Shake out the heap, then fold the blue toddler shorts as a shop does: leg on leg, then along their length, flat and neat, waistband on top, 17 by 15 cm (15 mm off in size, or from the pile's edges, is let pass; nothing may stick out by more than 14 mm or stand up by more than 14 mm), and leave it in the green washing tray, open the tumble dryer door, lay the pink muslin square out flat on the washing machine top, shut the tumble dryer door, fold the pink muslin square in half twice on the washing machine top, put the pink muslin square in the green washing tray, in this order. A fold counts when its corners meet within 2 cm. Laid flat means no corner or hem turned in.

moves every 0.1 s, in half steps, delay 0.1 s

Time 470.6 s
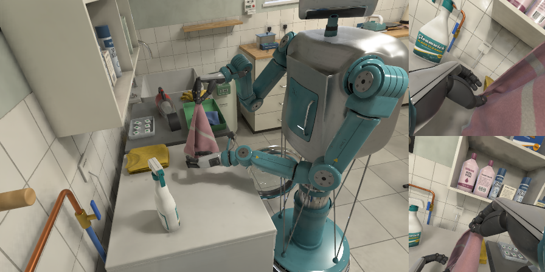C532 R483600471454577455412452508000t513544624i522548625m503549627e543633533 L470655458434524571574500568026t515474624i521433626m504433625e582643404

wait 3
L498500502t500496500i500505500m500503500
L497500505t500494500i500506500m500505500
L497500505i500506500
Lt500495500i500507500m500505500
Lt500496500i500506500m500505500
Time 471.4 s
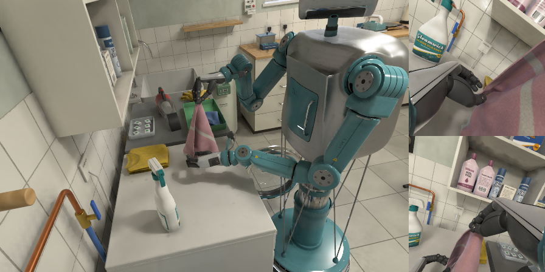C532 R483600471454577455412452508000t513544624i522548625m503549627e543633533 L470655458434524571574500568015t515468624i521439626m504438625e582643405

Lt500496500i500507499m500505500
Lt500496500i500507499m500505500
Lt500495500i500506500m500505500
Lt500495500i500505500m500505500
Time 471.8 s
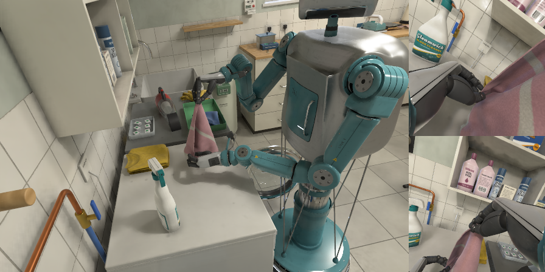C532 R483600471454577455412452508000t513544624i522548625m503549627e543633533 L470655458434524571574500568004t515464624i521447625m504444625e582643405

Lt500495500i500505499m500505500
Lt500495500i500505498m500505500
Lt500493500m500505500
Lt500492499m500505500
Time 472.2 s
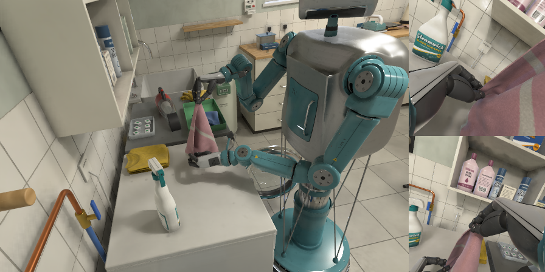C532 R483600471454577455412452508000t513544624i522548625m503549627e543633533 L470655458434524571574500568000t515461625i522449626m504449626e582643405

Lt501490497i499506498m500502499
Lt503478491i498514495m500507496
Lt504467484i497522490m501510494
Lt505465482i496524488m501511493
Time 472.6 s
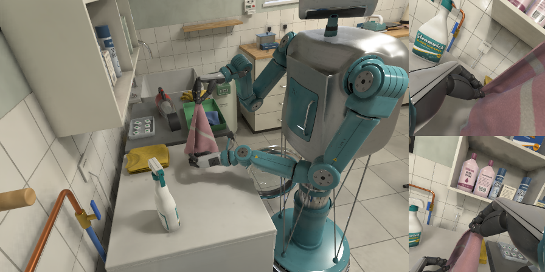C532 R483600471454577455412452508000t513544624i522548625m503549627e543633533 L470655458434524571574500568000t515458625i522450626m504451625e582643405

hold
hold
hold
hold
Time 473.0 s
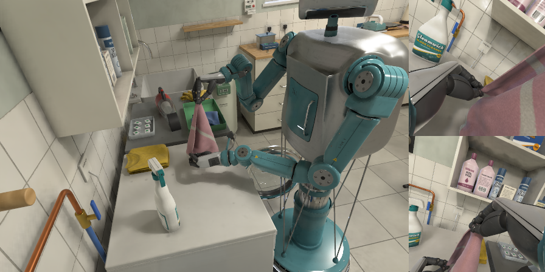C532 R483600471454577455412452508000t513544624i522548625m503549627e543633533 L470655458434524571574500568000t514456624i522451625m504452625e582643405

hold
hold
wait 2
R498500500498500500500 L499496494498502500500
R498500502 L501492490496504499500
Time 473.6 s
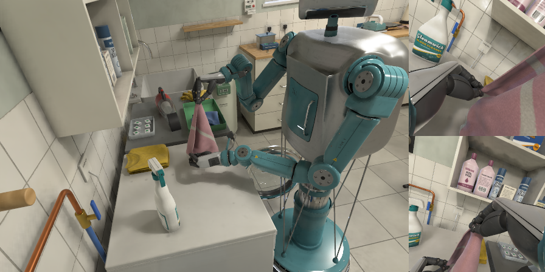C532 R482600471454577455413452508000t513544624i522548625m503549627e543633533 L470655458435525572574500567000t514456624i522451625m504453625e581642404

R496502503498500498500 L502484482491506495500
R492502503496500499500 L503476475489508495500
R488502504496500499500 L504472469489510495500
R488500504496500499500 L504468467489510493500
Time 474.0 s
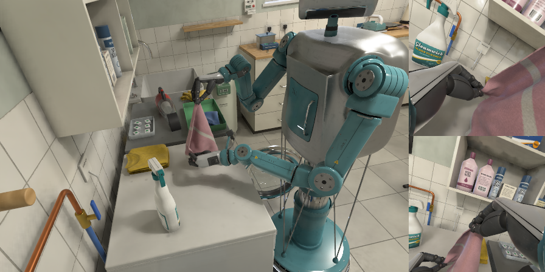C532 R481600472455576453412453509000t513544624i522548625m503549627e543633533 L471651453439532573577503563000t514456624i522451625m504453624e578640393

R488500504495498497500 L503464465487510494500
R486502502494498497500 L505464465485508494500e474460429
R484504504492500497500 L505466465481508494500
R486504502491498495500 L503464465479506495500
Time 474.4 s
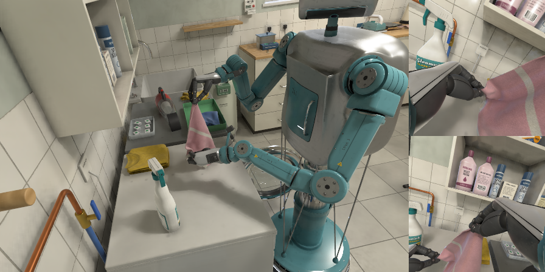C532 R478600472457575449411456510000t513545624i522548625m504549627e544633534 L472644446445542572581506558000t514455624i522450625m504452625e573632378

R486504502491498495500 L506464467479506497500
R486502502494498497500 L506464467481506496500
R486504504494500497500 L504464467481504496500
R486504502494498497500 L504462467483504496500
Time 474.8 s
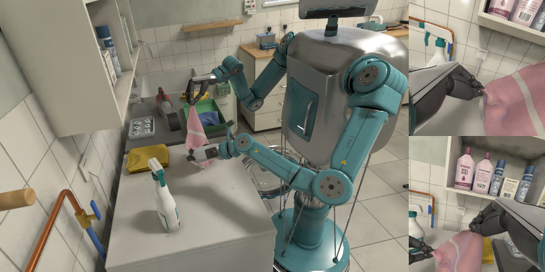C532 R475601472460573445410459511000t513545624i522548625m503549627e544633534 L473637438449553567583512554000t514455624i522451625m504452625e570624369

R484504502491498495500 L504462469483504496500
R484504502492498497500 L504462469481504496500
R484504502492500497500 L502460469481504496500e485452466
R484504504493498495500 L502460471481506496500e483450466
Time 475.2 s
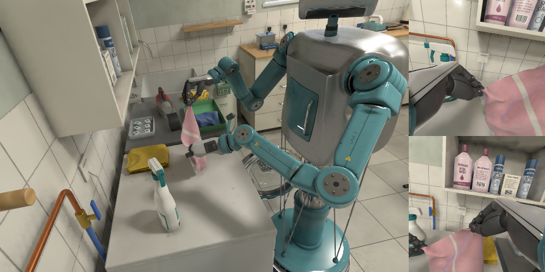C532 R472602473462571440408462512000t513545624i522548625m503549627e544633534 L474629432452563561585517550000t513455624i522451625m504452625e567615362

R484504504493498495500 L502458471479506497500m501511494
R484506504493498495500 L503458475475504497500
R484504502493498495500 L501456478473504498500
R482504504494496497500 L499458480474504500500t506470484
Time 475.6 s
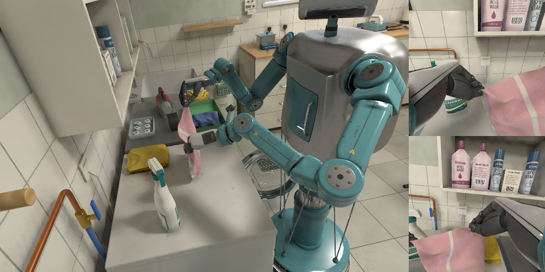C532 R469603473466569436407466512000t513545624i522548625m503549627e543633535 L474620426455573551587523544000t513454624i522451625m503451625e564606357

R482506504494496497500 L497460480476504499500
R482506504493498495500 L495460480476504499500
R484504504493498495500 L493458481476504499500
R486504504493496495500 L494458483476504499500
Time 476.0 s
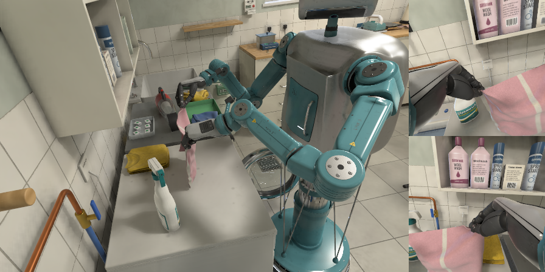C532 R466604474470567432405470512000t513545624i522548625m503549627e543632535 L474612421456581539588530536000t512453623i522451625m502451626e561599355

R486506504494496497500 L494464487476504499500e484460498
R486504504495498497500 L495468491480504501500
R490504503 L495476493486502500500
R494502501498500498500 L497484494490502499500
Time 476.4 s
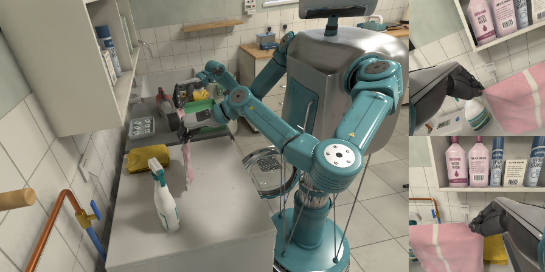C532 R463605474473566430404473511000t513545624i522548625m503549627e542632536 L473606418457586527589535530000t513453623i522451625m502450626e558592355

R496502501 L498492498t506471485
L498498500498500500500
L500500500
hold
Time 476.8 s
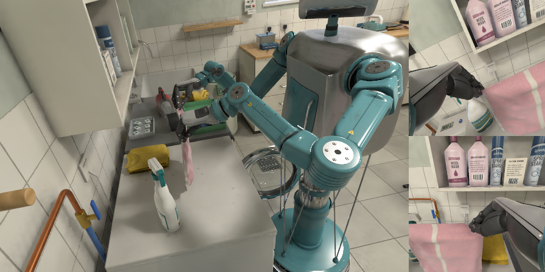C532 R463605474474565429404473511000t513545624i522548625m503549627e542632536 L472605418458587525589535528000t512453623i522451625m502450626e557591355

hold
hold
hold
hold
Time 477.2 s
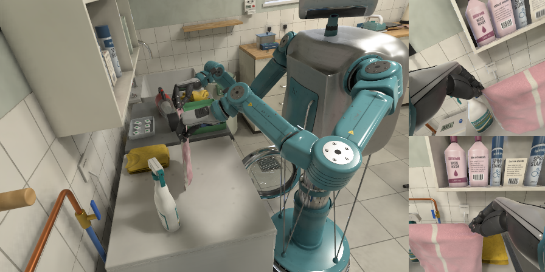C532 R463605474473565429404473511000t513545624i522548625m503549627e542632536 L472605418457587525589535528000t512453623i522451625m502450626e557591355

hold
hold
hold
hold
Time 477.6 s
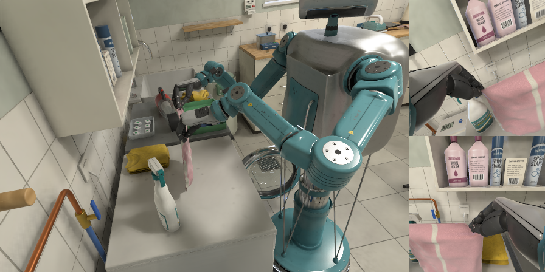C532 R463605474473565429404473511000t513545624i522548625m503549627e542632536 L472605418457587525589535528000t512453623i522451625m502450626e557591355

hold
hold
hold
hold
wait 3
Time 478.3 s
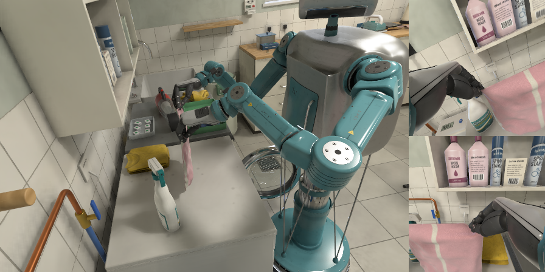C532 R463605474473565429404473511000t513545624i522548625m503549627e542632536 L472605418457587525589536528000t512452623i522451625m502450626e557591355

hold
hold
hold
hold
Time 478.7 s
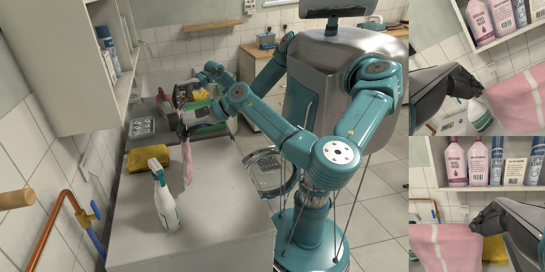C532 R463605474473565429404473511000t513545624i522548625m503549627e542632536 L472605418457587525589535528000t512452623i522451625m502450626e557591355

hold
hold
hold
hold
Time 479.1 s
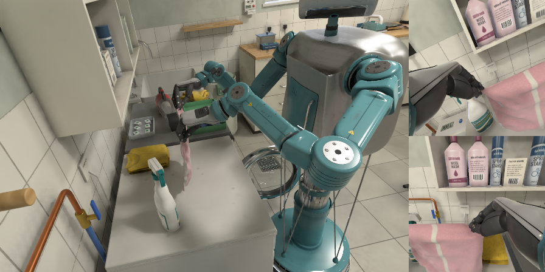C532 R463605474473565429404473511000t513545624i522548625m503549627e542632536 L472605418457587526589535528000t512452623i522451625m502450626e557591355

hold
hold
hold
hold
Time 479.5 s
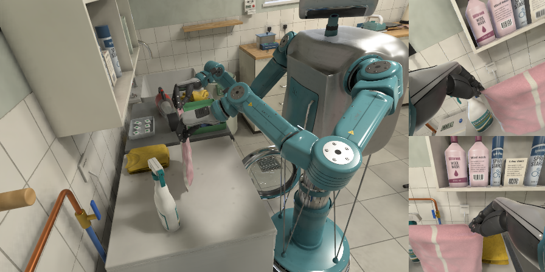C532 R463605474474565429404473511000t513545624i522548625m503549627e542632536 L472605418458587526589535528000t511450622i521454624m501447627e557591355

Lm504516491
Lt508476487
hold
hold
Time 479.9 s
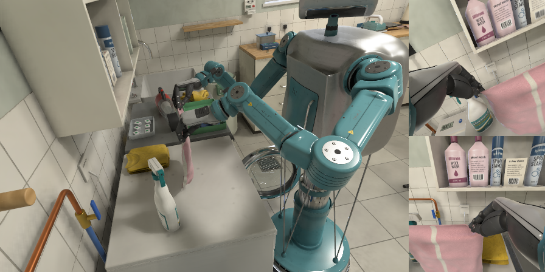C532 R463605474474565429404473511000t513545624i522548625m503549627e542632536 L472605418458587526589535528000t511448622i521455624m502447628e557591355

R500500502500500500500
hold
hold
hold
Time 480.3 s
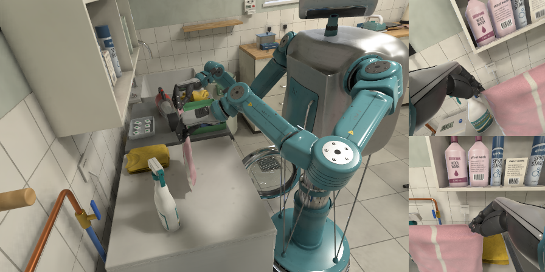C532 R463605474474565429404473511000t513545624i522548625m503549627e542632536 L472605418457587526589535528000t511448622i521455624m502447628e557591355

hold
hold
hold
hold
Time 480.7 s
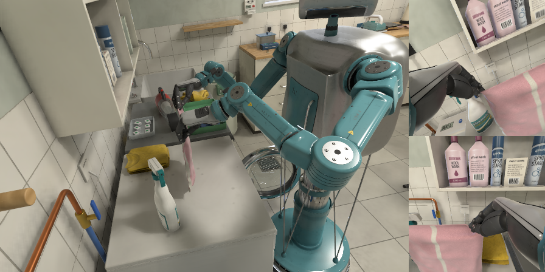C532 R463605474474565429404473511000t513545624i522548625m503549627e542632536 L472605418457587526589535528000t511448622i521455624m502447628e557591355

hold
hold
hold
hold
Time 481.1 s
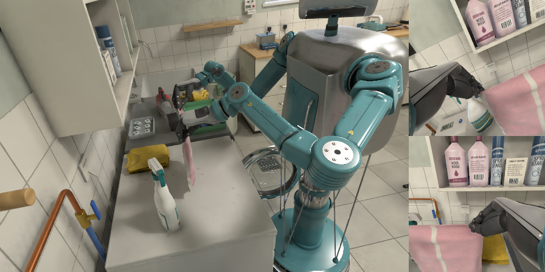C532 R463605474474565429404473511000t513545624i522548625m503549627e542632536 L472605418457587526589535528000t511448621i521455624m502447628e557591355

hold
hold
hold
hold
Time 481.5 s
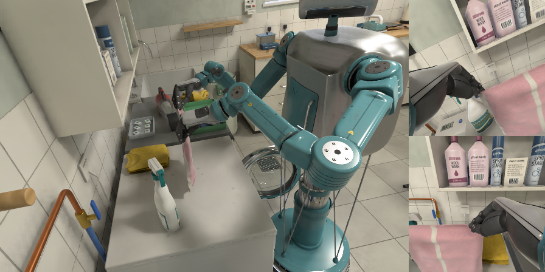C532 R463605474474565429404473511000t513545624i522548625m503549627e542632536 L472605418457587526589535528000t511448621i521455624m502447628e557591355

hold
hold
hold
hold
hold
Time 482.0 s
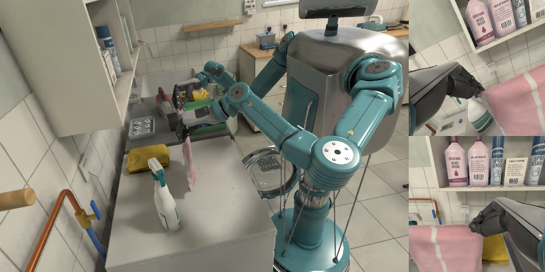C532 R463605474474565429404473511000t513545624i522548625m503549627e542632536 L472605418457587526589535528000t511448621i521455624m502447628e557591355

hold
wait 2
R494500503 L495500497
R490500501 L492500497
R484500500502500500500 L485500496
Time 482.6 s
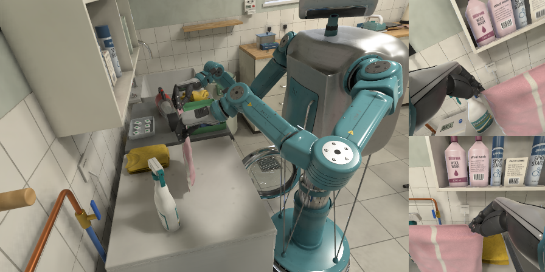C532 R462605474474565429404473510000t513545624i522548625m503549627e542631536 L471605418457587526589535528000t511448621i521455624m502447628e557591356

R480500501 L481502496
R476502501504500499500 L477504495
R474504500 L473504496
R473508498504500501500 L473506494
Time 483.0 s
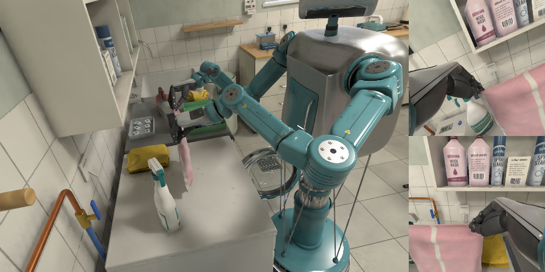C532 R458606474474567430404473509000t513545624i522548625m503549627e539629535 L467606418458587526589535528000t511448622i521455624m502447628e555591357

R473508498504500501500 L473508494498498500500
R474510500 L475512493
R476514499504502499500 L477514493
R478518499 L479518495
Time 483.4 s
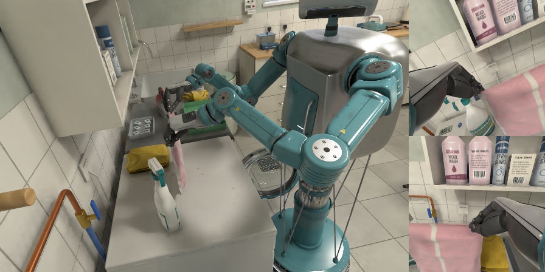C532 R452608473474569432404473509000t513545624i522548625m503549627e537628534 L462608417457587525589535529000t511448622i521455624m502447628e553592360

R482520498 L481520494
R486522500 L487522496
R490520501 L491520495500500500500
R494516501 L494514497
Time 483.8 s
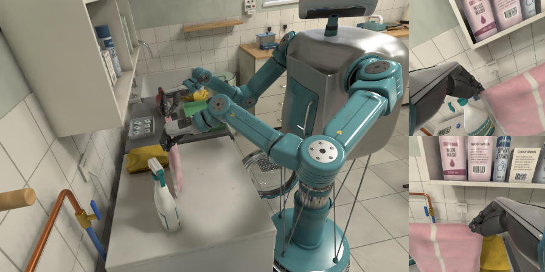C532 R449612472474569432404473509000t513545624i522548625m503549627e537628533 L459612417458587525589535529000t511448622i521455624m502447628e553594361

R496512503 L495510497
hold
R498502502
hold
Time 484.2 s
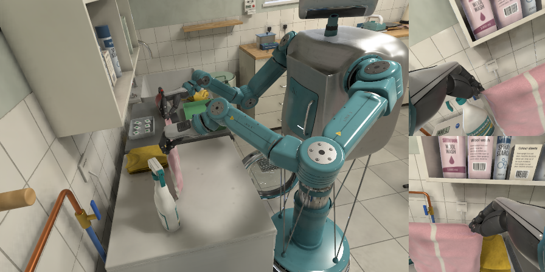C532 R449614472474569432404473509000t513545624i522548625m503549627e538628533 L458614416457587525589535529000t511448622i521455624m502447628e553595361

hold
hold
hold
hold
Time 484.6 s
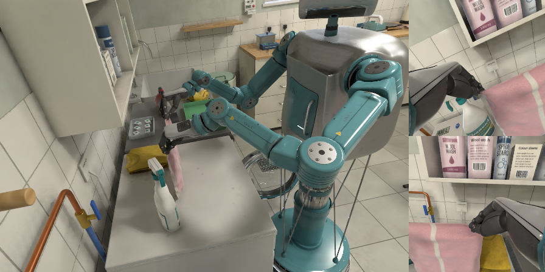C532 R449614472474569432404473509000t513545624i522548625m503549627e538628533 L458614416457587525589535529000t511448622i521455624m502447628e553595361

hold
hold
hold
hold
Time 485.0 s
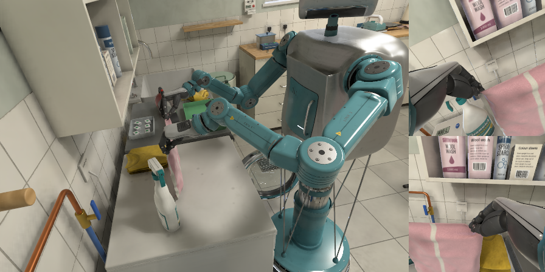C532 R449614472474569432404473509000t513545624i522548625m503549627e538628533 L458614416457587525589535529000t511448622i521455624m502447628e553595361

hold
hold
R505500503500496502500 L506502499e503494494
R511504505501494504500 L512504500500500502500
R517508506503492504500 L520508501
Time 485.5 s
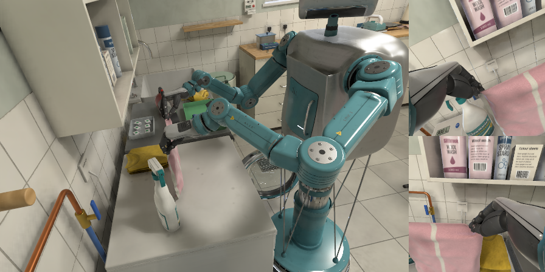C532 R450614472475569432404471507000t513545624i522548625m503549627e538629534 L459614417457587525589536529000t511448622i521455624m502447628e553594361

R525514507503490504500 L529514502498500502500
R531520508503488504500 L535520503498498502500
R536524509503490504500 L537524505
R536526509503494504500 L537528505500500502500
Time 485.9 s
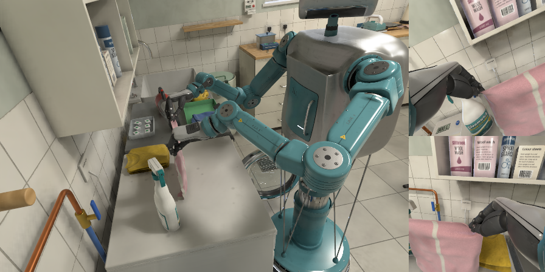C532 R456618474478569431405469499000t513546623i522548625m503549627e543632539 L466618418455586524588537529000t511448622i521455624m502447628e557598359

R535530507503498504500 L537530503499500504500
R533532508 L535532503
R533532508502500502500 L533532504498498502500
R531534508 L531534504
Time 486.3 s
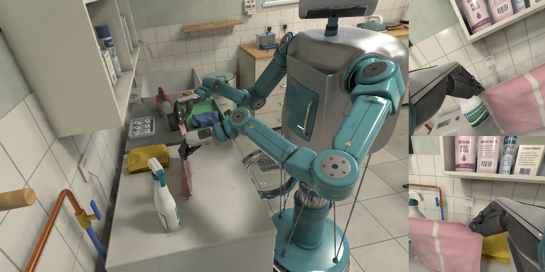C532 R463624475477570432406467498000t513546623i522548625m503549627e550636542 L473624419453585523587540529000t511448622i521455624m502447628e562603357

R529536506502502502500 L531536504500500502500e519516491
R529536506 L531536502500500502500
R531534506500502502500 L531534502
R531534508 L531534504
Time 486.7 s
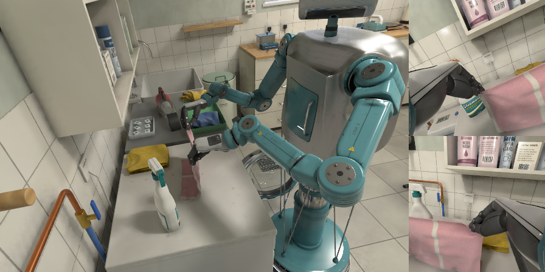C532 R469631476476570433406466499000t513546623i522548625m503550627e559640544 L479632420452585523586541530000t511448622i521455624m502447628e566607356

R531536508500500502500 L531536504498500502500
R529536508502500502500 L531536504
R531536506503502504500 L531536504500498502500
R531534508 L533534504500498502500
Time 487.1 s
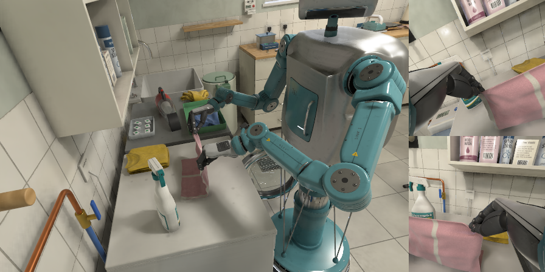C532 R476639477474570433407464499000t513546623i522548625m503550627e568642546 L485639421451584523586542530000t511448622i521455624m502447628e570611356

R533534508502502502500 L533534504
R531534508502502502500 L533534504498500502500e522512497
R531534506 L533534504
R533534508503502504500 L533534504500498502500
